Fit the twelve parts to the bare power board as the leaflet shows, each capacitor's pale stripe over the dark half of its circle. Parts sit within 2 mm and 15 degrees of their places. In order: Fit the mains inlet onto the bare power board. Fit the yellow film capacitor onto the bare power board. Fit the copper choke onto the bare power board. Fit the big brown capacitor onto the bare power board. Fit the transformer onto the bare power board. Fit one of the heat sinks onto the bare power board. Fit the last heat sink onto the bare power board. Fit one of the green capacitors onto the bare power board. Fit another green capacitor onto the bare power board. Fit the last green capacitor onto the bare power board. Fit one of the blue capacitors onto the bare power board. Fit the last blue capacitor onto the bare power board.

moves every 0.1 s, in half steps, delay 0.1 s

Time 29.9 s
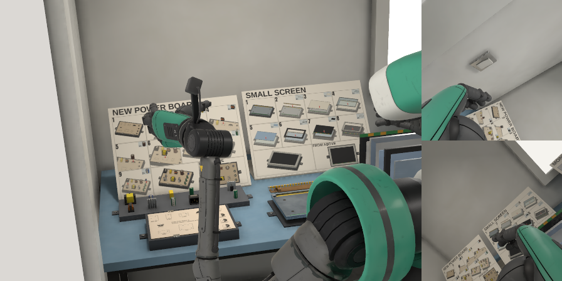C518 R598597591403504525525488596096t515488623i521606624m504606625r487607622l472604602e680663516 L478574543521494598597492479096t515512623i521394624m504394625r487393622l472396602e494655460

hold
R499492498e491500498 L499492498e507498509
R501478498e476494494 L501478496e516490520
R503458495502500501500e466480489 L500460494502500499500e528474527
R503446495e463468487 L502446493e529460531
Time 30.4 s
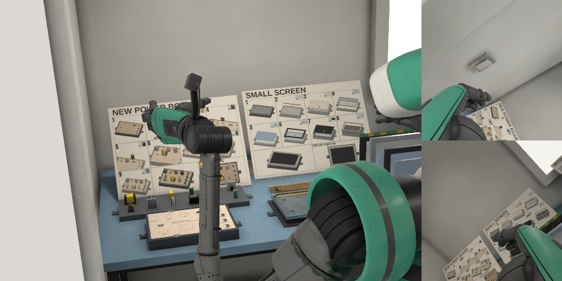C518 R598593590403504525525488596096t515488623i521606624m504606625r487607622l472604602e676662516 L478569542521494598597492479096t515512623i521394624m504394625r487393622l472396602e496653464

R501442498e465460493 L501442496e527452530
R500446500e469458494 L500446500e526452526
R499456502e478458489 L499456502e527456515
R499460502e482458486 L499460502e528458511
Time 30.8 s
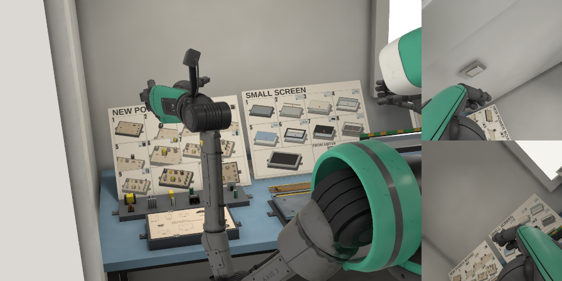C518 R598582590403503525525487596096t515488623i521606624m504606625r487607622l472604602e670653514 L479558542521494598597492479096t515512623i521394624m504394625r487393622l472396602e501643469

R500460500e480458487 L500458500e528458511
R500458500e478458487 L500458500e529458515
R501464502e477460486 L499464502e533460516
R499476502498500499500e479464477 L497478505e541468512
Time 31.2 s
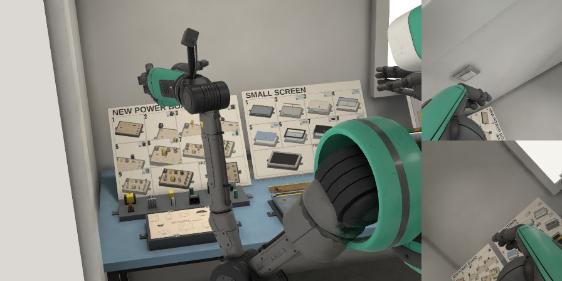C518 R598575590403504525525487596096t515488623i521606624m504606625r487607622l472604602e667647512 L479551542521494598597492479096t515512623i521394624m504394625r487393622l472396602e505637471

R499492502e482480480 L497492505e534484511
Le519496509
R501504502 L501504502498500499500
hold
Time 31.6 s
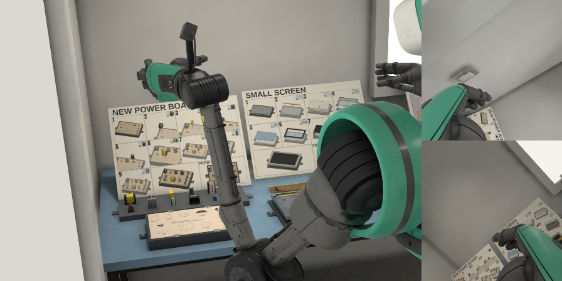C518 R598573590403504525524488596096t515488623i521606624m504606625r487607622l472604602e664643508 L478550543521494598597492479096t515512623i521394624m504394625r487393622l472396602e512633472

L500496500
hold
B502500499
B506501498
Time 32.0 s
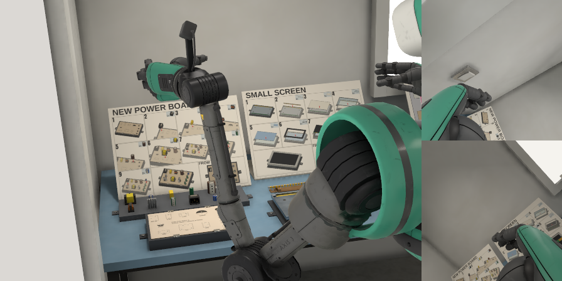C518 R598573591403504525524488596096t515488623i521606624m504606625r487607622l472604602e664643509 L478549543521495598597491479096t515512623i521394624m504394625r487393622l472396602e511633473

B512501495
B518502492
B524502490
B530503488
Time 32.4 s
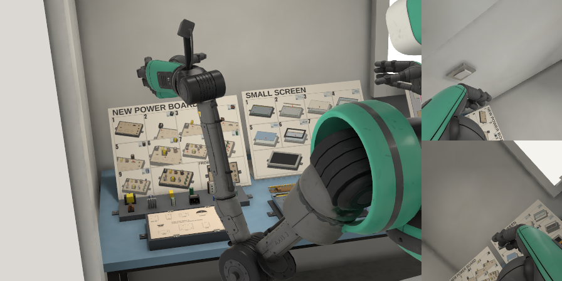C518 R598573595404504527526488596096t515488623i521606624m504606625r487607622l472604602e663643512 L478549549522495597597491477096t515512623i521394624m504394625r487393622l472396602e510633478

B535504486
B539504483
B542504482
B544504482
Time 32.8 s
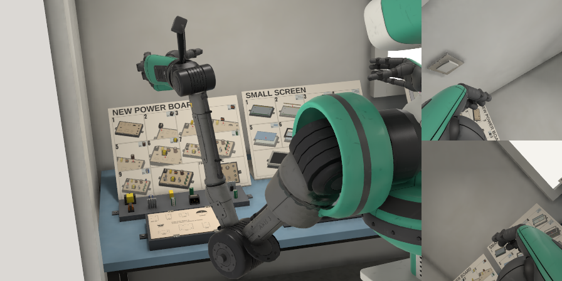C518 R597573608405504531530488595096t515488623i521606624m504606625r487607622l472604602e660643522 L475549568526495596596491473096t515512623i521394624m504394625r487393622l472396602e505633494

B546505481
B547505481
B546505481
B544504482
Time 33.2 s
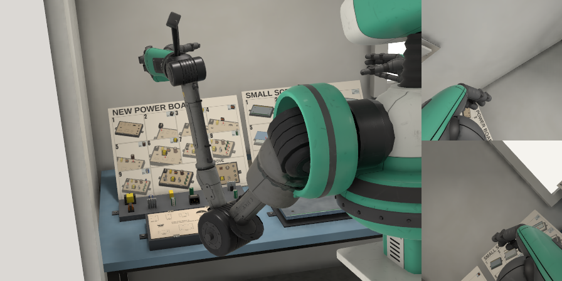C518 R598573625407504536535488593096t515488623i521606624m504606625r487607622l472604602e656643535 L474549591531495595594491468096t515512623i521394624m504394625r487393622l472396602e500633515

B542504482
B540504483
B535503485
B530503488
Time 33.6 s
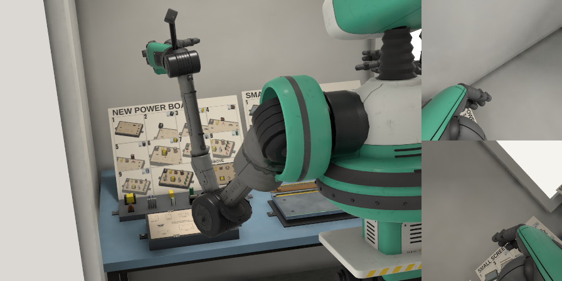C518 R599573642409505540540488591096t515488623i521606624m504606625r487607622l472604602e652643551 L474550615536495593593491463096t515512623i521394624m504394625r487393622l472396602e495633540

B525503490
B519502492
B513501495
B506501497
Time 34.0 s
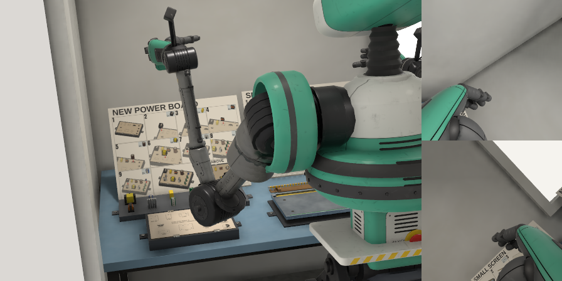C518 R600573649410505542542488590096t515488623i521606624m504606625r487607622l472604602e651643556 L474550624538495592592491461096t515512623i521394624m504394625r487393622l472396602e494633549

hold
hold
hold
hold
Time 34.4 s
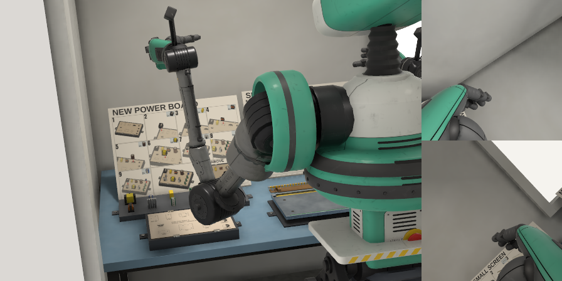C518 R600573649410504543542488590096t515488623i521606624m504606625r487607622l472604602e651643557 L474549625539495592592491461096t515512623i521394624m504394625r487393622l472396602e494633551

hold
hold
Li501500500r500505501
Lm501500500r500528499l501515506
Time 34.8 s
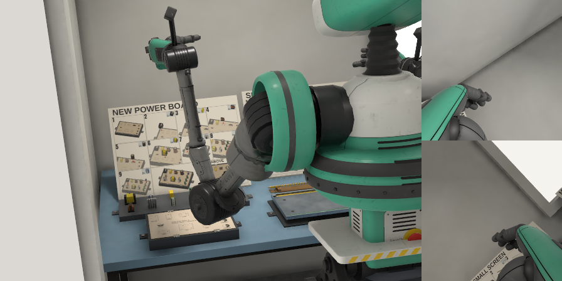C518 R600573650410504543542488590096t515488623i521606624m504606625r487607622l472604602e651643557 L474549625539495592592491461096t515512623i521394624m504394625r487393622l472396602e494633551

Li502500500m502500500r501560478l505546502
Lr502558452l507563477
Lr504533448l506547454
Ll503518458
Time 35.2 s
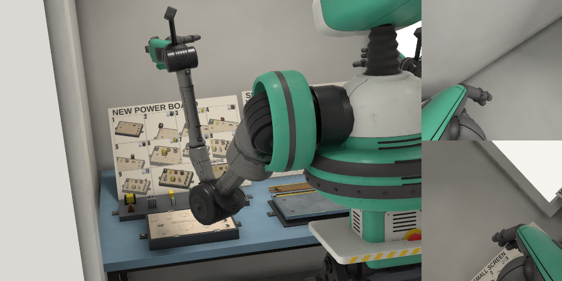C518 R600573650410504543542488590096t515488623i521606624m504606625r487607622l472604602e651643557 L474549625539495592592491461096t515512623i523395624m506394625r490458587l477455593e494633550

Ll500500480
Ll501500496
L499502498t500496501i501507501m500504500r500500499l501500497
L499512496498500501500t500490501i500513501m500510500
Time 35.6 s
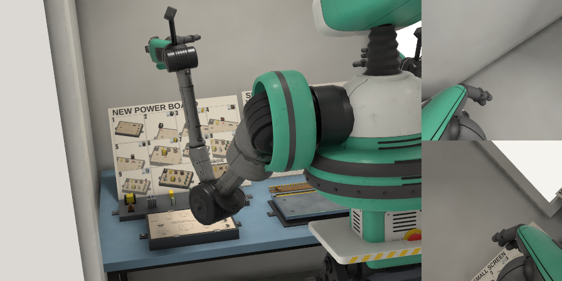C518 R600573650410504543542488590096t515488623i521606624m504606625r487607622l472604602e651643557 L474549625539495592592491461096t515512623i523395624m506394625r490460567l479462562e494633550

L496528493495500504500t500489501i500514501m500512500l500499498
L492552488491498507500t500487500i500512500m500512500
L489572482486498510500t500488500i500511500m500512500
L488588478478496512500t500487500i500511500m500512500
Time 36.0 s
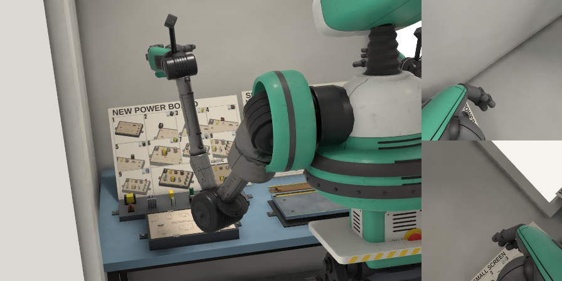C518 R600573650410504543542488590096t515488623i521606624m504606625r487607622l472604602e651643557 L473557623538500593592492462073t515498624i524412626m506408625r490459566l479461560e495636547

L485596477472496518500t500487500i500509500m500512500
L485600477467494522500t500495500i500505500m500505500
L485600477463494523500t500497500i500503500m500505500e492518425
L486598479459494526500t500501500m500501500e485510430
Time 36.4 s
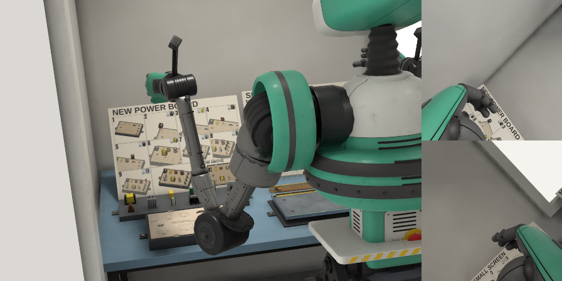C518 R600573650410504543542488590096t515488623i521606624m504606625r487607622l472604602e651643557 L470577619533522592594497466050t515486624i523422626m506420625r490459566l479461560e497642533

L486598479454492529500t500494499i500504499m500504499r500500499l500500499e477502434
L488598480448492531500t500498500i501500500m501502500l501500500
L489598482445490534500t500495500i500502500m500503500l500500499
L489598484440490538500t500501500i500498500m500500501l501500500
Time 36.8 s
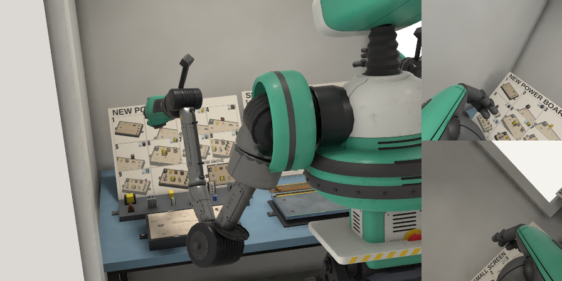C518 R600573650410504543542488590096t515488623i521606624m504606625r487607622l472604602e651643557 L467599615521556580596506471044t515483624i524424625m506423625r490459566l479461559e493643520

L489598484435490541500t500501500m500499500
L490598486431488542500r500500501
L490596488431488542500
L493588491433488542500
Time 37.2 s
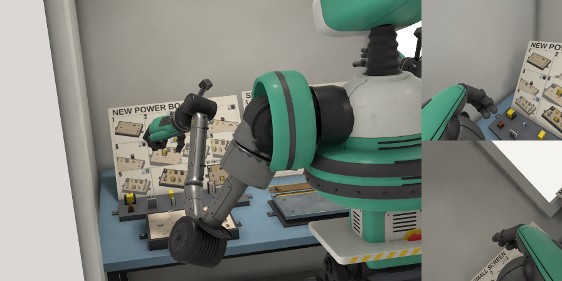C518 R600573650410504543542488590096t515488623i521606624m504606625r487607622l472604602e651643557 L463623610490590543593523472045t515483624i524423625m506423625r490460566l479461559e482637514

L496574493441490535500
L496552495458492526500
L497530497475496515500
L499512498
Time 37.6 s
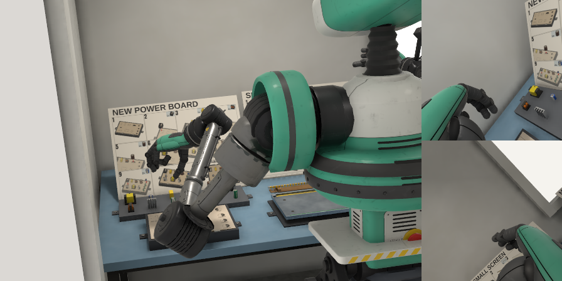C518 R600573650410504543542488590096t515488623i521606624m504606625r487607622l472604602e651643557 L461635608470594512589533469045t515483624i524423625m506423625r490460566l479461559e476633518

L501504498496500501500e494494502
L500500500
hold
L501500502
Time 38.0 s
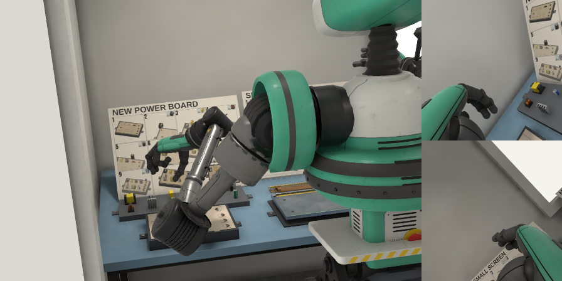C518 R600573650410504543542488590096t515488623i521606624m504606625r487607622l472604602e651643557 L461635607469594511589533468045t515483624i524423625m506423625r490460566l479461559e476632518

L507506510503496495500
L513516523504490491500
L522536550507478481500
L534554576513468473500
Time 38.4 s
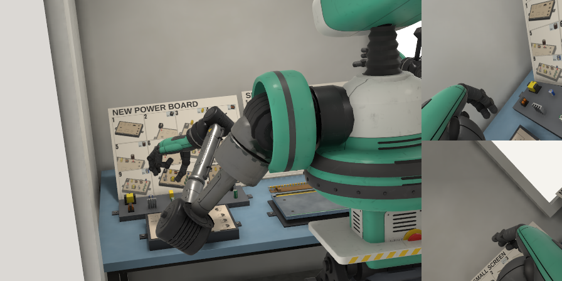C518 R600573649410504543542488590096t515488623i521606624m504606625r487607622l472604602e651643557 L464638612474596511593528475045t515483624i524423625m506423625r490460566l479461559e480634524

L545572595519460466500
L549580603523456464500
L546578591523458471500
L537572573521466478500
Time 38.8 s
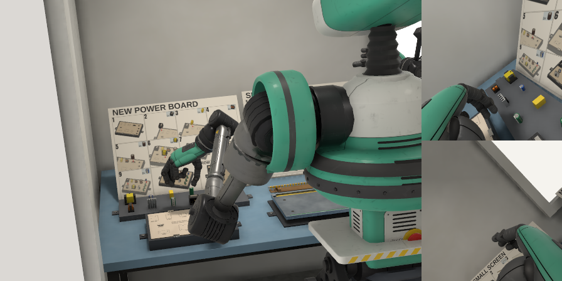C518 R600573650410504543542488590096t515488623i521606624m504606625r487607622l472604602e651643557 L473651630491598518600509502045t515483624i524423625m506423625r490460566l479461559e492638539

L523554544515480487500
L510536520509490493500
L501518504
hold
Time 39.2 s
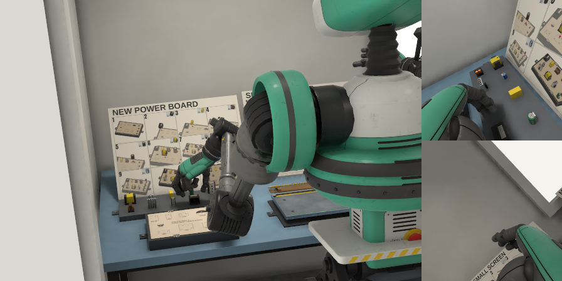C518 R600573650410504543542488590096t515488623i521606624m504606625r487607622l472604602e651643557 L477661638496597526599500515045t515483624i524423625m506423625r490460566l479461559e502639546

hold
hold
L498512501t500496500i500504500m500504500e493500496
L499524502501500502500t500495500m500505500
L499528502i500504500m500505500
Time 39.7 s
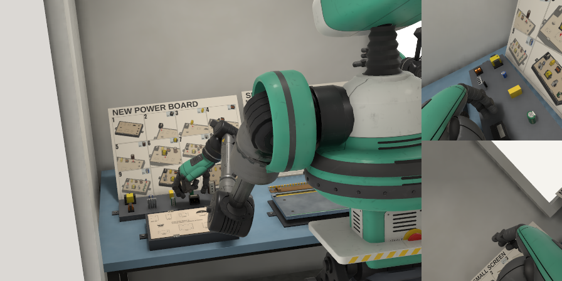C518 R601573650410504543542488590096t515488623i521606624m504606625r487607622l472604602e651643557 L477662638496596526599500515044t515483624i524424625m506424625r490460566l479461559e502639546

L500522500t500496500i500504500m500505500
L500512500t500497500i500504500m500505500
L502506499t500497500i500504500m500505500
Lt500501500i500504500m500505500
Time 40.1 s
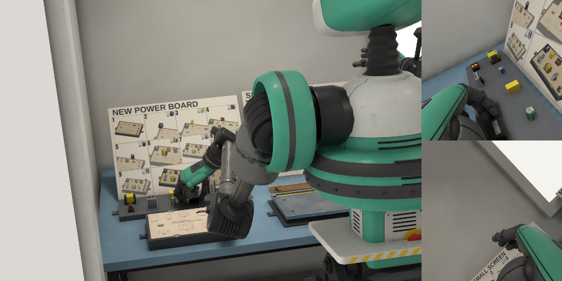C518 R600573650410504543542488590096t515488623i521606624m504606625r487607622l472604602e651643557 L477667638495596526599501515032t515477624i524430625m506431625r490460566l479461559e502640545

Li500504500m500505500
Li500504500m500502500
Li500504500m500499500
L500500500i500504500
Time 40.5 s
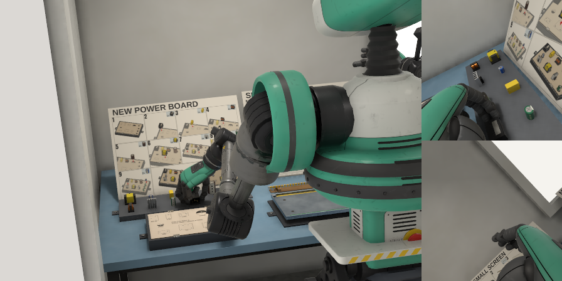C518 R600573650410504543542488590096t515488623i521606624m504606625r487607622l472604602e651643557 L477667638495596526599501515029t515479624i524434625m506435625r490460566l479461559e502640545

L500494500t500498500i500499500m500501500
L500484500t500494499i500501499m500504499r500500499l500500499
L495470495500508500500t500489498i499504498m500506498r500500497l500500498
L486458487500520500500t500488498i499506499l500500497
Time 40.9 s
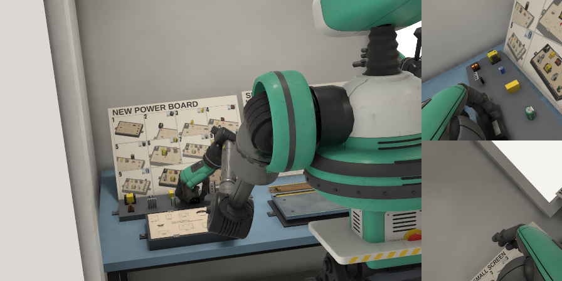C518 R600573650410504543542488590096t515488623i521606624m504606625r487607622l472604602e651643557 L477666638495596526599501515028t515478624i524435625m506435625r490460566l479461559e502640545

L474462474500538500500i499505499r500500497
L461474463502558499500t501489498i499506499m500506498r500500497l501499497
L452490453500574500500r500500497e423496395
L448494448500582500500r500500497l501499498e418482386
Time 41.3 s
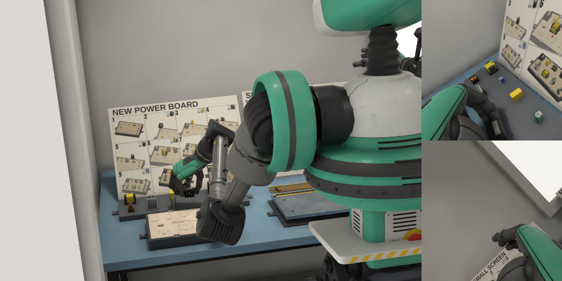C518 R601573650410504543542488590096t515488623i521606624m504606625r487607622l472604602e651643557 L473660634502596526600500491026t515477624i523436625m507436625r490460562l479461556e495640536

L448496446499584498500r500500497l500500498e421468387
L448496448499586498500
L449496450500588500500r500499497l500500498
L449496450500588500500
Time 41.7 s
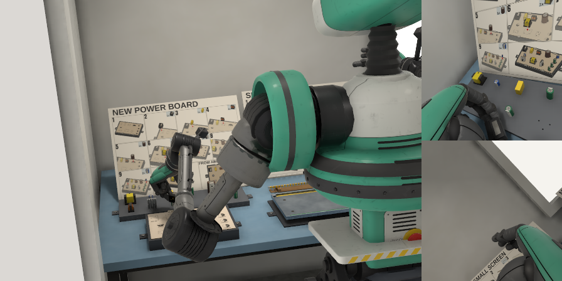C518 R600573650410504543542488590096t515488623i521606624m504606625r487607622l472604602e651643557 L463659623516597520579499439026t515477624i523436625m507436625r490460559l479460553e479635515

L449500452499582498500
L450504456501576498500r500499499l500499499
L459508464501562498500
L472510475502542499500
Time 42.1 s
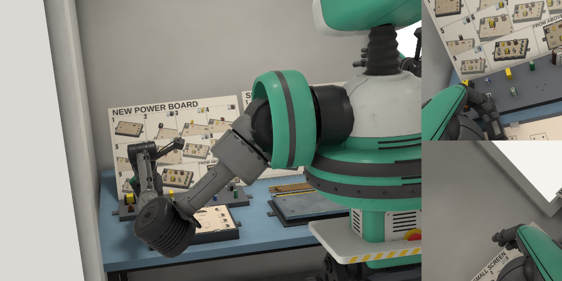C518 R600573650410504543542488590096t515488623i521606624m504606625r487607622l472604602e651643557 L453660613524597508534499406026t515477624i523436625m507436625r490459557l479460552e468624504

L486508485500524500500i500505499r499499499l500499499
L494504493
hold
hold
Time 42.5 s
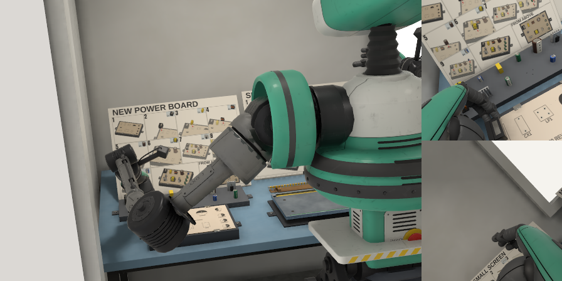C518 R600573650410504543542488590096t515488623i521606624m504606625r487607622l472604602e651643557 L449661609525597503514499401026t515477624i524436625m507436625r490458556l478458551e466622504

L499502498501496498500
L499504496501492498500
L499508496
L499512498
